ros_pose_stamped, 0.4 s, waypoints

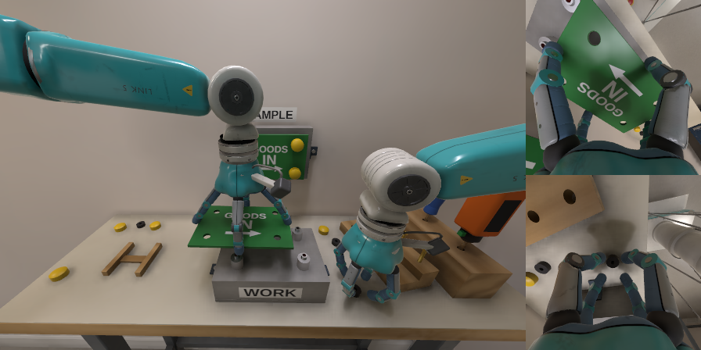R 378 -177 31, 0 -1 -100, -56 83 0, 34, tips 0 -23 123, 23 0 123, 0 24 123, -24 0 123. L 429 37 129, 0 0 -100, -100 1 0, 105, tips 0 60 124, 82 0 118, 0 -58 124, -87 0 116. Base. Head 0 25. Camera 168 0 347, 91 0 -42, 0 -100 0
right_pose: {position: {x: 0.3778, y: -0.1770, z: 0.0315}, orientation: {x: 0.295, y: -0.955, z: 0.003, w: 0.002}}
right_gripper: {position: 0.0335}
right_thumb: {thumb_x: 0.0000, thumb_y: -0.0233, thumb_z: 0.1233}
right_index: {index_x: 0.0234, index_y: 0.0000, index_z: 0.1232}
right_middle: {middle_x: 0.0000, middle_y: 0.0236, middle_z: 0.1233}
right_ring: {ring_x: -0.0240, ring_y: 0.0000, ring_z: 0.1229}
left_pose: {position: {x: 0.4290, y: 0.0366, z: 0.1292}, orientation: {x: 0.704, y: -0.710, z: 0.002, w: 0.000}}
left_gripper: {position: 0.1047}
left_thumb: {thumb_x: 0.0000, thumb_y: 0.0600, thumb_z: 0.1236}
left_index: {index_x: 0.0820, index_y: 0.0000, index_z: 0.1182}
left_middle: {middle_x: 0.0000, middle_y: -0.0581, middle_z: 0.1236}
left_ring: {ring_x: -0.0868, ring_y: 0.0000, ring_z: 0.1161}
base: {forward: 0.0000, left: 0.0000, turn_left: 0.000}
head: {pan: 0.000, tilt: 0.436}

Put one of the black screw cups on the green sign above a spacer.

right_gripper: {position: 0.0339}
right_index: {index_x: 0.0237, index_y: 0.0000, index_z: 0.1227}
right_middle: {middle_x: 0.0000, middle_y: 0.0234, middle_z: 0.1229}
right_ring: {ring_x: -0.0244, ring_y: 0.0000, ring_z: 0.1226}
left_pose: {position: {x: 0.4253, y: -0.0098, z: 0.1154}, orientation: {x: 0.704, y: -0.711, z: 0.003, w: 0.000}}
left_gripper: {position: 0.0901}
left_thumb: {thumb_x: 0.0000, thumb_y: 0.0462, thumb_z: 0.1246}
left_index: {index_x: 0.0776, index_y: 0.0000, index_z: 0.1205}
left_middle: {middle_x: 0.0000, middle_y: -0.0381, middle_z: 0.1236}
left_ring: {ring_x: -0.0817, ring_y: 0.0000, ring_z: 0.1194}
base: {forward: 0.0001, left: 0.0000, turn_left: 0.000}
head: {pan: -0.001, tilt: 0.436}
